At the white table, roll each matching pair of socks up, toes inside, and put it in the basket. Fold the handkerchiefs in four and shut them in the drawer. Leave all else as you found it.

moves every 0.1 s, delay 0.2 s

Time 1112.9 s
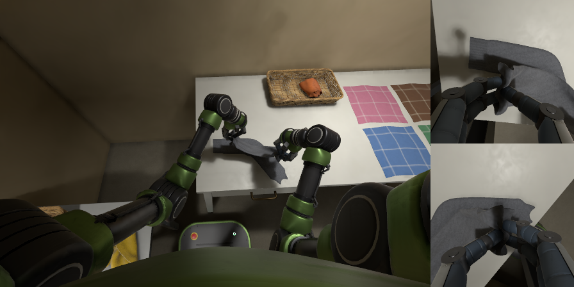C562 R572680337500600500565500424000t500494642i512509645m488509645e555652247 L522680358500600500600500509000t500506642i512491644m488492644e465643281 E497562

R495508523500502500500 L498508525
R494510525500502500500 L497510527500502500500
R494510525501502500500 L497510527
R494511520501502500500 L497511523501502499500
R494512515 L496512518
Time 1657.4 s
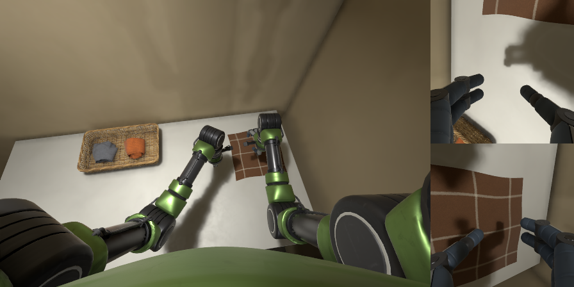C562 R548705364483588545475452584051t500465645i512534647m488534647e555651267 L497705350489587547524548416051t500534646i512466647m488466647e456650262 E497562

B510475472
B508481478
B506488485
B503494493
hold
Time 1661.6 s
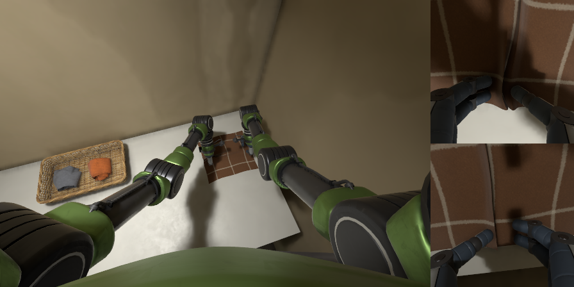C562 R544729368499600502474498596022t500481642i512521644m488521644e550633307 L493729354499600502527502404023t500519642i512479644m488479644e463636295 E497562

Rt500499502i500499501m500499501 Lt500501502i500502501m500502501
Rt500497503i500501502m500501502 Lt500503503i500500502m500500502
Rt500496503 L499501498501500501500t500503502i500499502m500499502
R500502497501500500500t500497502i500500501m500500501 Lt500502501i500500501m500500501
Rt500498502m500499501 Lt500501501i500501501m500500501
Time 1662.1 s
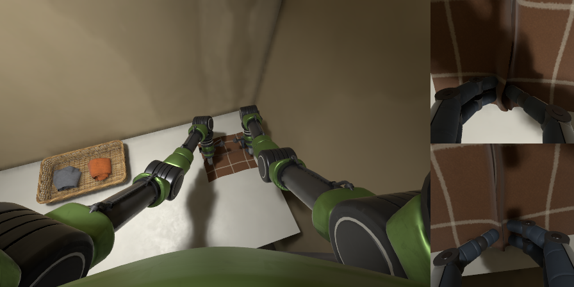C562 R544729368499600503474497596010t500487642i512514644m488515644e550634306 L493729354500600503527503404010t500513642i512486644m488486644e463636294 E497562

Rt500499501i500499500 Lt500500501m500501501
Rt500503499i500496499m500495499 Lt500496499i500504499m500504499
R500503498501500501500t500506498i500493498m500493498 L499502498501500500500t500491497i500508498m500508498
Rt500508497i500492498m500492498 Lt500490496i500509497m500508497
Ri500493498m500493498 Lt500492497i500507498m500507498
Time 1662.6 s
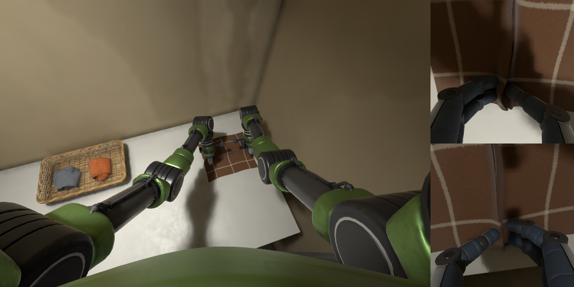C562 R544729368499600504474496596008t500488642i512513645m488514645e550635305 L493728354499600504527504404009t500513643i512487645m488487645e463637294 E497562

Rt500506498i500494499 Lt500494498i500506498m500505498
R501501497501500500500m500495499 Lm500504499
Rm500495499 Lm500504499
Rt500506498i500495499m500494499 Lt500494498m500505499
Li500506499
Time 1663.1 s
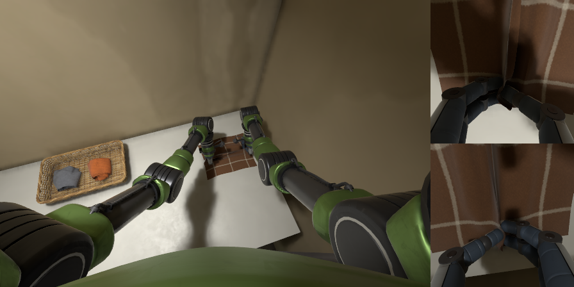C562 R544729368498600505473494596000t500493641i512507643m488508643e550636303 L493729353499600505527505404000t500506641i512492643m488494643e463638292 E497562

Ri500494498
Rt500507497m500494498 Li500507498
Ri500494498m500493498 Lt500493497m500506498
hold
hold
Rt500508497
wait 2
Ri500493498
R500501498 L499500498501500501500
R500498498 L499498498
R500495498i500493497m500493497 L500495498
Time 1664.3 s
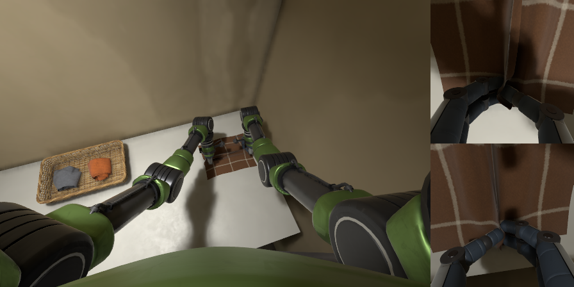C562 R544729368498600506473494596000t500493642i512506644m488507644e550636303 L493729354499600505527505404000t500506642i512493644m488494644e463638293 E497562

R500491498501500501500t500509496m500493497 L500491498502500501500
R500488498503500501500 L500488498i500507498
R500486497504500501500 L500486498504501501500
R500484497506500501500 L501484498506500501500t500492497m500506498
R500483498508500502500 L501483498509500502500i500507497
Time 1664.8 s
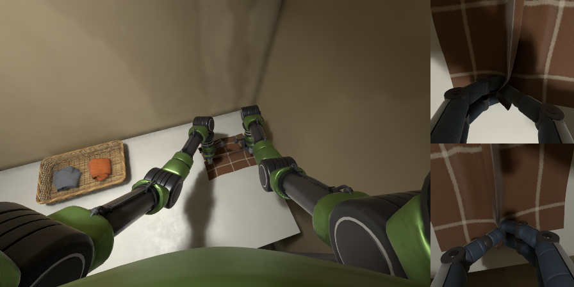C562 R544726367498600508474492596000t500494642i512506644m488507644e550638299 L493726353498600507527508404000t500506642i512494644m488494644e462640289 E497562

R500482498510500503500i500493497 L501482498511500503500m500507498
R500481498512500503500 L500481498512500504500t500491496i500508497m500507497
R500479498513500503500 L500479497513500503500
R499478498514500504500 L500478497513500503500m500507497
R499477498514500504500 L500477497513500503500
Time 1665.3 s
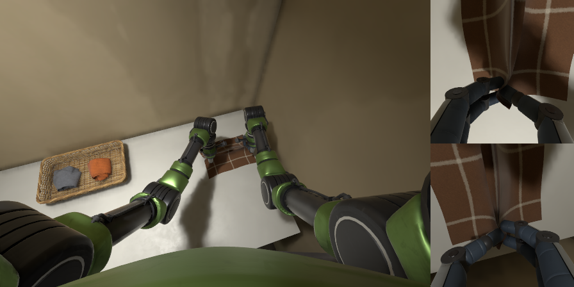C562 R544718367494597522474477594000t500494642i512506645m488507644e552644288 L493718353494597522526523406000t500506642i512494645m488494645e460645279 E497562

R500477497514500504500 L500477498514500504500
R500476497513501504500 L500476499514501504500
R501476497513501504500 L500476499514501503500
R501476496513501504500 L499476499513502503500
R500477495513502504500 L499478500513503503500
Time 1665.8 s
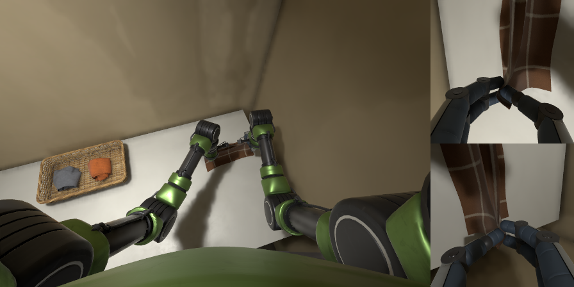C562 R544707367488590542477457587000t500494642i512506644m488507644e554649274 L493707353489590542523544413000t500506642i512494645m488494645e458649268 E497562

R499479494512503503500 L499479501512505502500
R499483493510506503500 L497483503510507501500m500508497
R498487490507508502500 L496486506508509501500
R496492488505511502500 L496492508505511500500
R495495486503512501500 L495495510503513500500
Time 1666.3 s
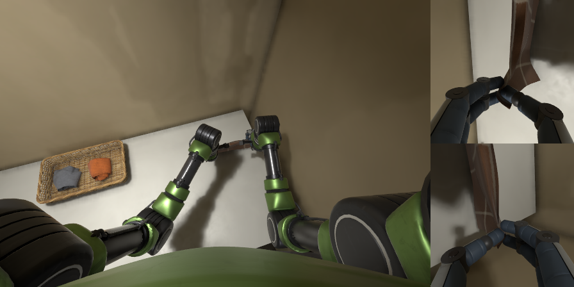C562 R544698365487580558484441579000t500494642i512506644m488507644e556652262 L493698355490580559516559421000t500506642i512494645m488494645e455651261 E497562

R495497485501514500500 L495497511501514500500
R495498484501514500500 L495498511501515500500
R495498484501514501500 L495499511501515499500
R495499484501514501500 L494499511501515499500
R494498485500514501500 L495498511500515500500
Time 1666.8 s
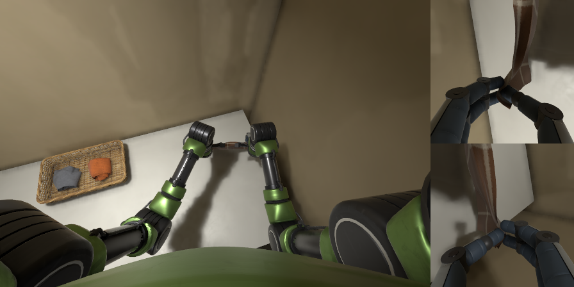C562 R542696359498578562500438578000t500494642i512506644m488507644e556652254 L491696360503578562499562422000t500506642i512494645m488495645e454651260 E497562

R494499485500514500500 L496498511500515500500
R493499485500515501500 L497499510500515500500
R491500485499515501500 L498500510499515500500
R490500485499515501500 L499500511499515501500
R489500485498515501500 L500500511499515501500
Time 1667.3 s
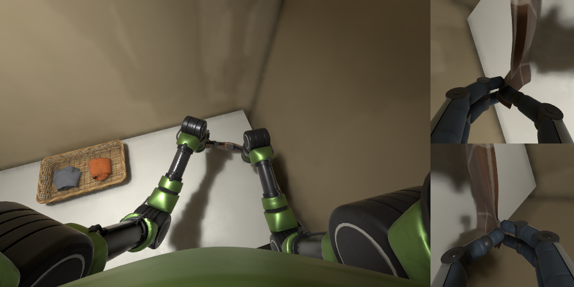C562 R540696353511578562519437576000t500494642i512506645m488507644e557652249 L490696365518578560481562424000t500506642i512494645m488495645e453650264 E497562

R489500486498515501500 L500500511499515501500
R489500486498515501500 L500500510498515501500
R490500486499514501500 L500500510498514501500
R490500487499514501500 L500500510498514501500
R491500488499512501500 L500500509499512500500
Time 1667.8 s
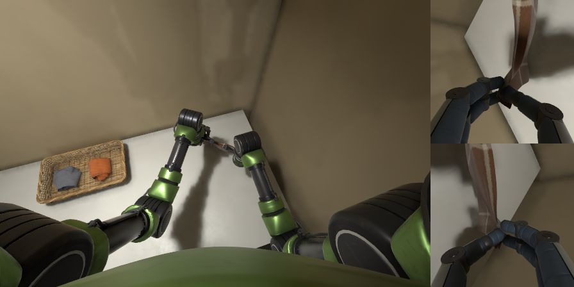C562 R536696346524580555537440571000t500494642i512506645m488507644e558652248 L490696370531580552463560429000t500506642i512494645m488495645e454649270 E497562

R493500491499510500500 L501499507499510500500
R495500493499506500500 L501499504500506500500
L500499502500504501500
hold
R500499499500501500500
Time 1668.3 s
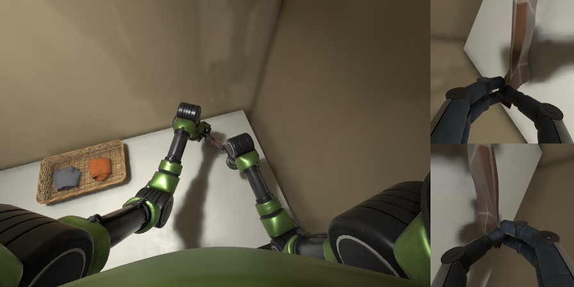C562 R533696342532581549548441565000t500494642i512506645m488507644e558652248 L491696373538581545452559435000t500506642i512494645m488495645e455646276 E497562

hold
L500499499
hold
hold
hold
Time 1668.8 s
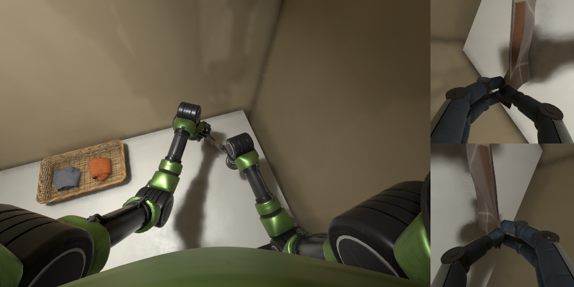C562 R533696342533581549549441565000t500494642i512506645m488507644e558652248 L490696374538581545451558436000t500506642i512494645m488495645e455646277 E497562

hold
L501499499
hold
hold
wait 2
R500500498 L500500499
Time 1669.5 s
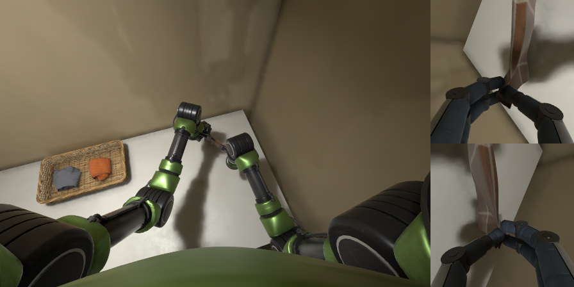C562 R533696342533581549549441565000t500494642i512506645m488507644e558652248 L491696374538581545451558436000t500506642i512494645m488495645e455646277 E497562

R499501498 L499501498
R498503497499500501500 L498503496499500500500
R497506495 L497505495
R495509493498500502500 L495509493498500501500
R493511490497500502500 L493511491497500502500
R492512488497500502500 L491512488497500503500
R490512486497500502500 L490512486497500503500
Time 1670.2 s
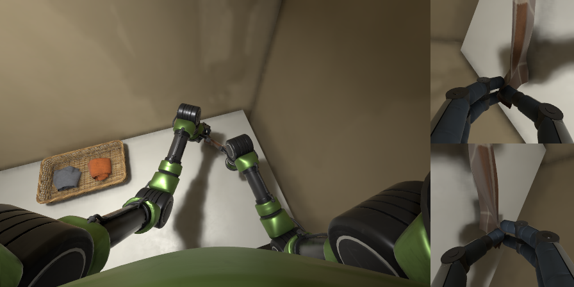C562 R532698341532582548550443565000t500494642i512506645m488507644e558652247 L490698372538582544451557435000t500506642i512494645m488495645e455647276 E497562

R489512484497500502500 L489512484497500502500
R487512482497500503500 L488512482498500502500
R487512481 L487512481498500502500
R487512481498500502500 L486511481498500502500
R486512481498500502500 L486512481497500502500
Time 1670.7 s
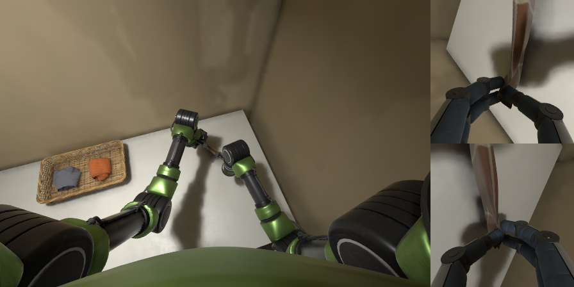C562 R527704335529585544551448568000t500494642i512506645m488507644e559652245 L485704366534585540449552432000t500506642i512494645m488495645e453648272 E497562

R486512481497500502500 L486512481
R486512481498500502500 L486513481498500502500
R486513481498499502500 L486512481498500502500
R487513481498499502500 L487513481
R487513481498500502500 L487513481498500501500
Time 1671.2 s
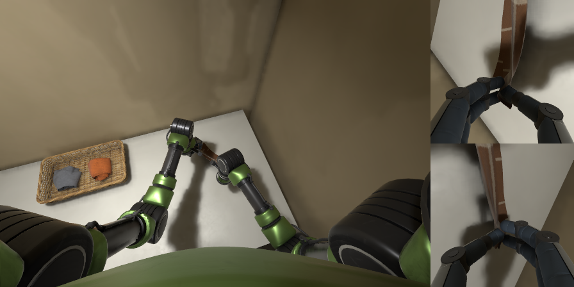C562 R521710326527587541553451570000t500494642i512506645m488507644e562652243 L479710358532587537447549430000t500506642i512494645m488495645e451650266 E497562

R487513482 L487514481498500501500
R487514482498500501500 L486513482
R487513482498500501500 L486513482499500501500
R487512482498500502500 L487512483499500502500
R488511483 L488511483
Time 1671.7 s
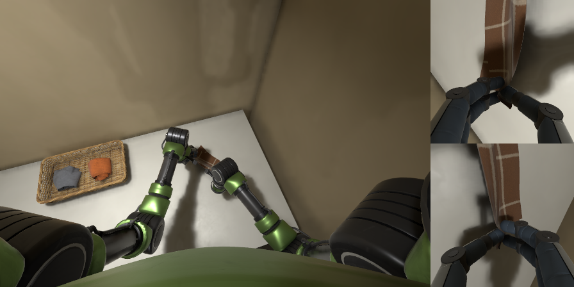C562 R515716318525589538554454571000t500494642i512506645m488507644e564652242 L473716350531589534446546429000t500506642i512494645m488495645e449651259 E497562

R489511484 L489510484499499501500
R490509485 L490509485
R490509486499500501500 L491509486499500501500
R490508487 L491508487
R491508488 L491508487
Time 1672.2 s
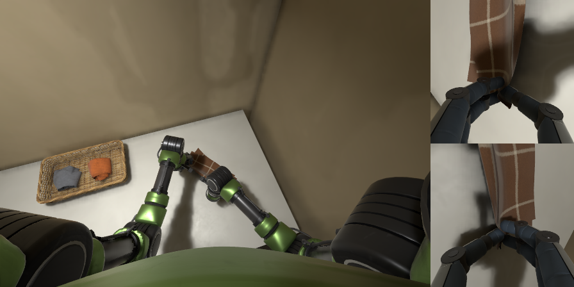C562 R509722311524590537554456572000t500494642i512506645m488507644e565652242 L467721343529590533446544428000t500506642i512494645m488495645e448652253 E497562

R492507489 L492507489499500500500
R494505490 L493505491
R496503493 L496503493
R498501496499500501500
hold
